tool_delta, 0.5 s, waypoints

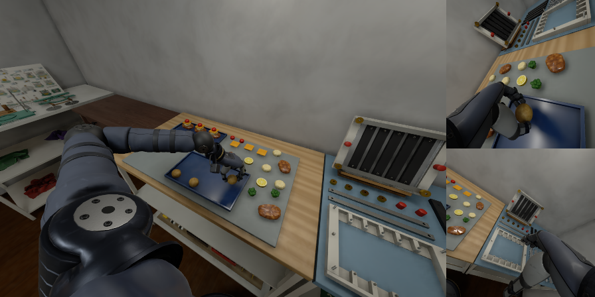R 301 191 30, 0 100 0, 65 0 76, 96, tips 15 -12 123, 21 106 124, 4 106 125, -13 107 122, -28 104 102. L 39 495 409, 0 100 0, -97 0 -25, 36, tips 15 -19 124, 24 -70 126, 7 -70 125, -10 -41 59, -21 -41 54. Base. Camera 560, 0 63 77, 100 0 0

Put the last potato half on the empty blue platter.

R500500500500500500500 L521582507500500517485t500494499i500502499m500503499r500500500l500500500 B500500500
